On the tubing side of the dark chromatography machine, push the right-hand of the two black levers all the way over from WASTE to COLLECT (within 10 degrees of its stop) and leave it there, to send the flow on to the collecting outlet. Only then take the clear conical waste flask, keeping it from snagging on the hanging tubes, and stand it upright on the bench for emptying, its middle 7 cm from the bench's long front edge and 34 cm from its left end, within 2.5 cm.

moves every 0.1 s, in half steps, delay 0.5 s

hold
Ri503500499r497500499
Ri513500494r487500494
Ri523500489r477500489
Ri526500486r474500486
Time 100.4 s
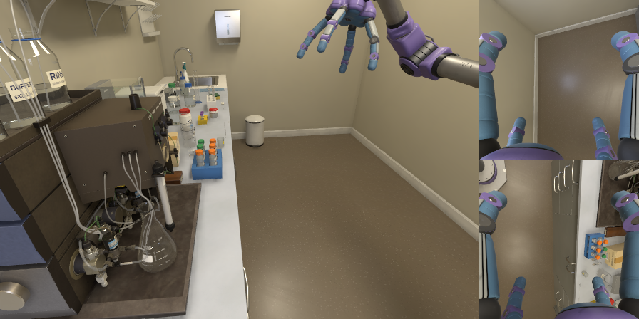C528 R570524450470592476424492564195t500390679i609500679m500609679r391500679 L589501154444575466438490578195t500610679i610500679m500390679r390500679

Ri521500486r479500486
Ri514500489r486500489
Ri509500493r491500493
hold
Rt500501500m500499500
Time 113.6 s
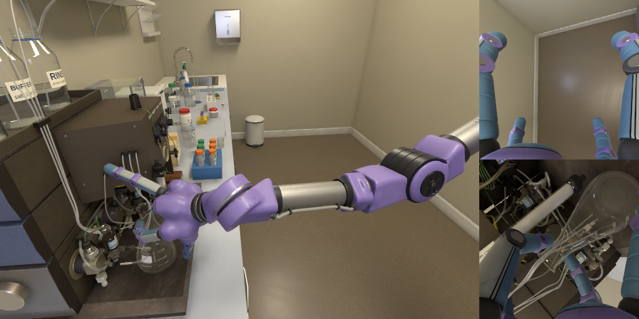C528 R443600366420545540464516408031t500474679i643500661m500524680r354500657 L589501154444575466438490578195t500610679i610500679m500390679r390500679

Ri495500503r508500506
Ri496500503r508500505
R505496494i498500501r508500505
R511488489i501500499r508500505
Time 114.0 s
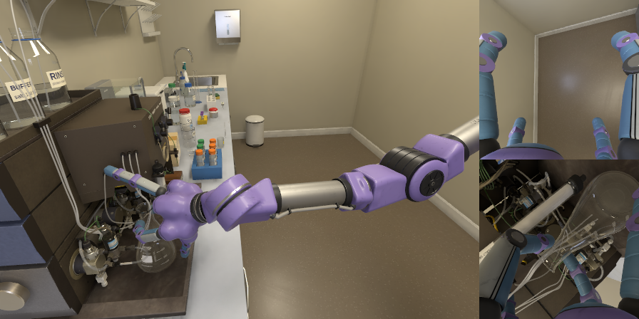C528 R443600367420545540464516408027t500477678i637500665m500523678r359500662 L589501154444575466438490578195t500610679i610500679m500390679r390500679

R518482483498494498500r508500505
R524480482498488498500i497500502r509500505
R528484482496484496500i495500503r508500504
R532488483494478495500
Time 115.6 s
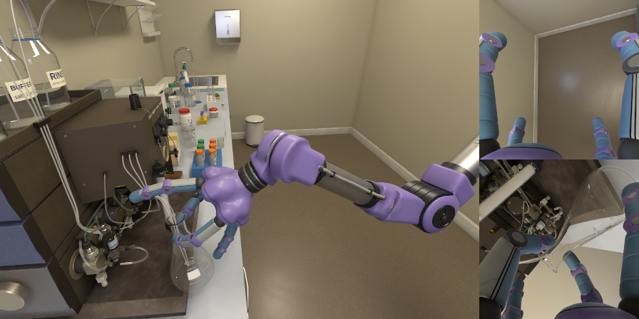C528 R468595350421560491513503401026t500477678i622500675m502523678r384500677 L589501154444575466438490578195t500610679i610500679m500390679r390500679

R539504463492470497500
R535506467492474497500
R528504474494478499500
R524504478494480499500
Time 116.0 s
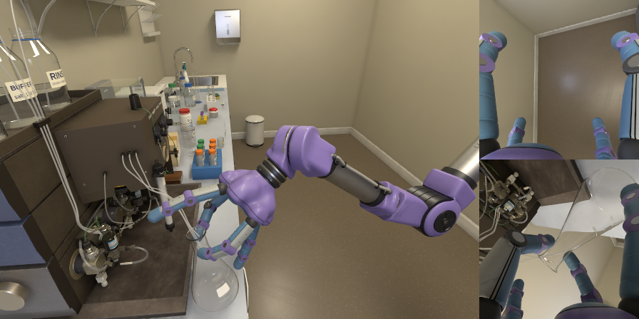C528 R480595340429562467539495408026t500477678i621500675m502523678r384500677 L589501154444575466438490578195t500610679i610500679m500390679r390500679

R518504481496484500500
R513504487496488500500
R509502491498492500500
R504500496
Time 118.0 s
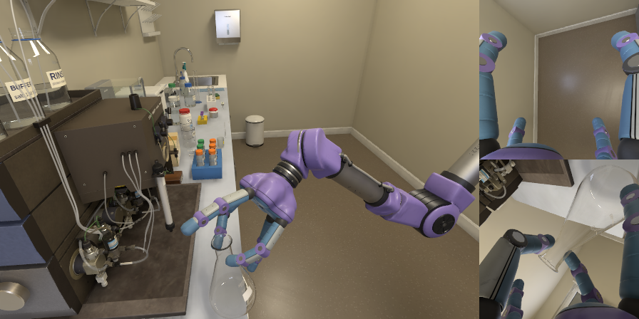C528 R490597339432555451559502419026t500477678i620500676m503523678r384500677 L589501153444575466438490578195t500610679i610500679m500390679r390500679

R487508555501524506500
R490510545502520504500
R493514538500516502500
R494518526500512502500
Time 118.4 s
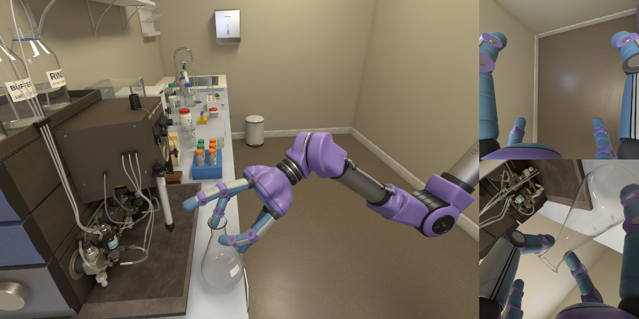C528 R487597351421550463548512413026t500477678i620500676m503523678r384500677 L589501154444575466438490578195t500610679i610500679m500390679r390500679

R497522516500508502500
R499520506
R500516502500502500500
R500510500
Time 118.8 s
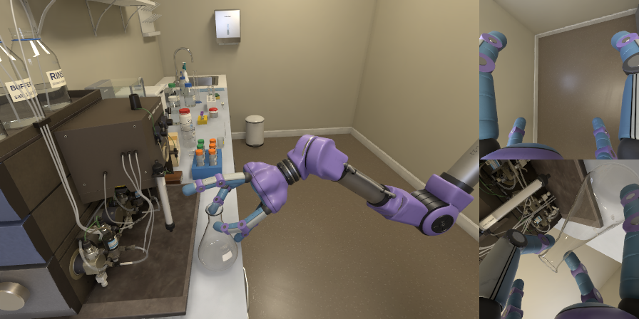C528 R484599364414546478532515406026t500477678i620500676m503523678r384500677 L589501154444575466438490578195t500610679i610500679m500390679r390500679

hold
hold
Rt500511494i499500500m498485492
R502504500t500504498m500495497
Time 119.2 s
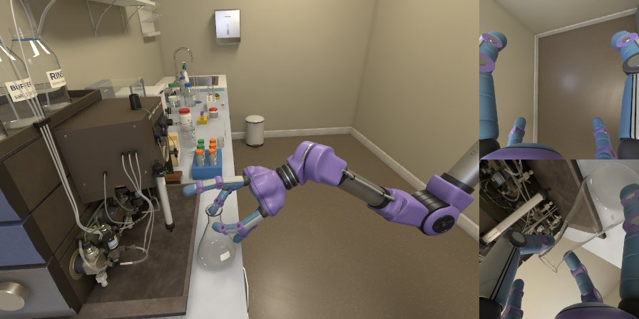C528 R484602368413545482527515405026t500477678i620500676m503523678r384500677 L589501154444575466438490578195t500610679i610500679m500390679r390500679

Rt500499500i501500500m500501500
R504502500t500497500i501500500m500503500
R510498501t500496500m500505500
R516492501t500483499i512500493m500518500r485500492
R522486504500500498500t500476499i514500491m499528501r483500491
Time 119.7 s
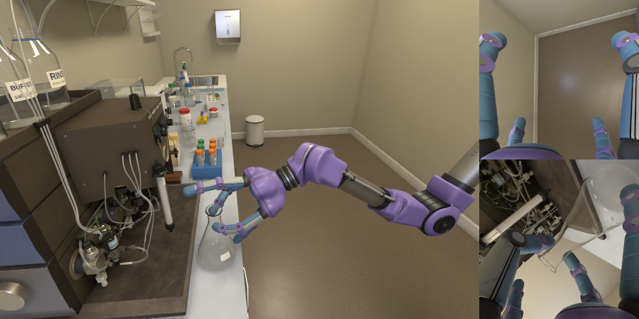C528 R484603368412545483527515405026t500477678i620500676m502523678r384500677 L589501154444575466438490578195t500610679i610500679m500390679r390500679

R530480505502500496500t500469498i512500492m499525501r480500487
R539470507503500492500t500482500i513500490r485500489
R545462508501500488500t500495501i514500488r487500490
R547454510503500484500t500504501i512500490
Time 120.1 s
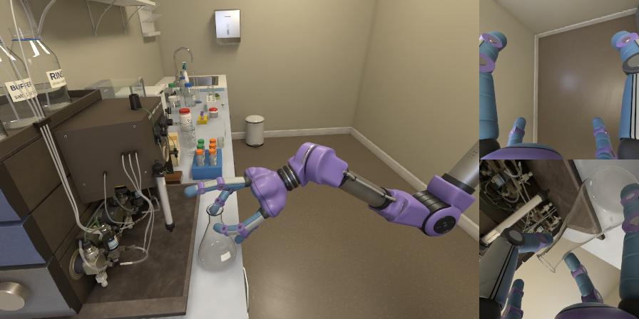C528 R484603368413545483527515405032t500473679i621500675m501525678r384500677 L589501154444575466438490578195t500610679i610500679m500390679r390500679

R549450510504500480500i508500493r495500496
R545450508504500480500i503500497
R536456507504500482500i505500496
R528466506503500484500i505500496
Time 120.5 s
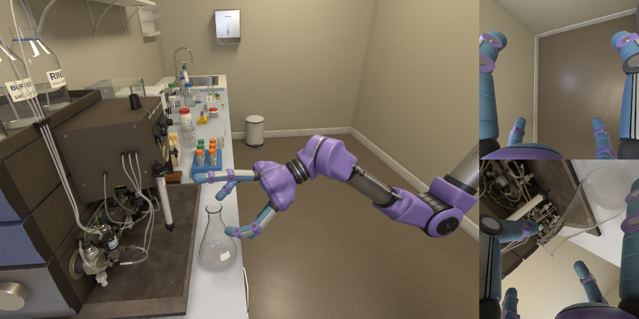C528 R491599369414548483527516405091t500441678i633500668m501552679r363500665 L589501154444575466438490578195t500610679i610500679m500390679r390500679

R520472504503500486500i505500496
R510484503
R502496500500498496500
R500500500
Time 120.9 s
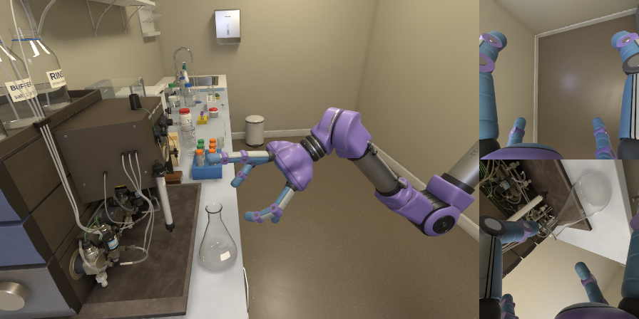C528 R502589371420558485528514405090t500445679i642500661m500554679r354500658 L589501154444575466438490578195t500610679i610500679m500390679r390500679

hold
Ri502500498
hold
hold
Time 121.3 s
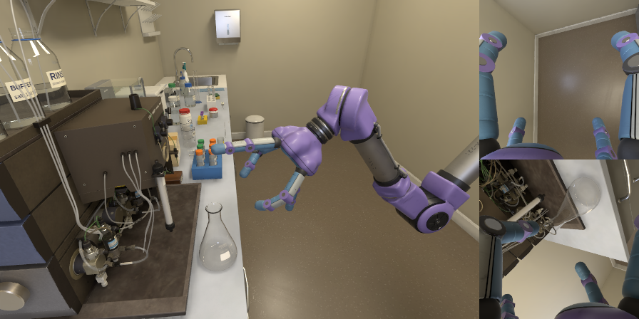C528 R506584372425565486530514405090t500445679i646500658m500554679r354500658 L589501154444575466438490578195t500610679i610500679m500390679r390500679

hold
hold
hold
hold
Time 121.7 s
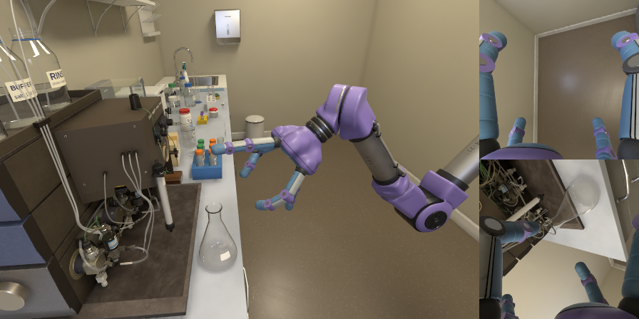C528 R506584372426566485530513406090t500445679i644500659m500554679r354500658 L589501154444575466438490578195t500610679i610500679m500390679r390500679

hold
hold
hold
hold
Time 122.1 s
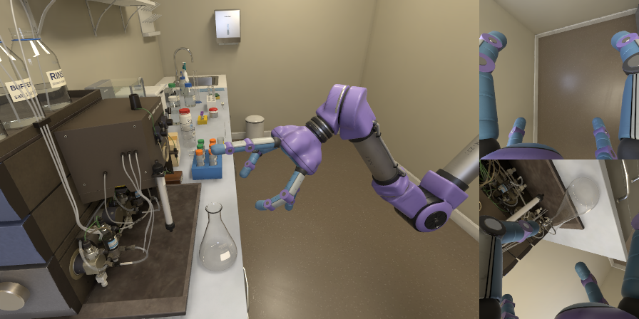C528 R506584372426566485530513406090t500445679i644500660m500554679r354500658 L589501154444575466438490578195t500610679i610500679m500390679r390500679

hold
hold
hold
hold
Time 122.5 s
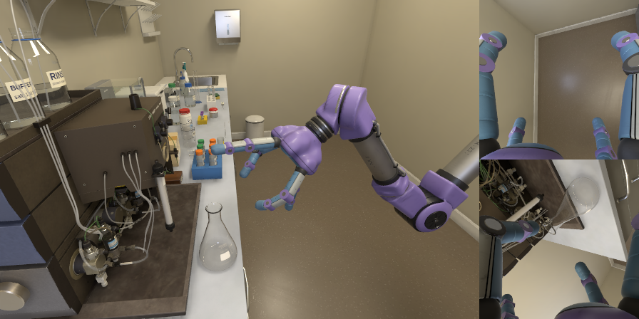C528 R506584372426566485530513406090t500445679i644500660m500554679r354500658 L589501154444575466438490578195t500610679i610500679m500390679r390500679

done
